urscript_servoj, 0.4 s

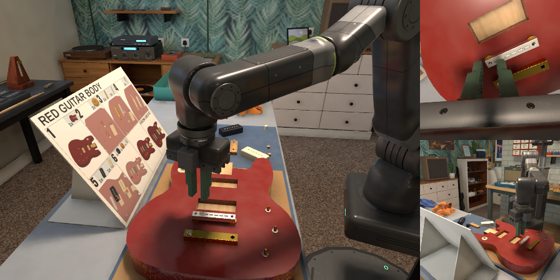R joints -50 43 55 0 82 145, 498 425 121, 0 0 -100, -100 9 0, 18. Torso joints 337. Camera 307 824 471, 34 -82 -47, -92 -39 0
servoj([-0.8760, 0.7482, 0.9665, -0.0008, 1.4259, 2.5372])
rq_move(213)
set_torso([0.337])

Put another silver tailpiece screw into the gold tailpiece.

servoj([-0.7158, 0.6086, 1.1935, 0.0025, 1.3373, 1.8404])
rq_move(206)
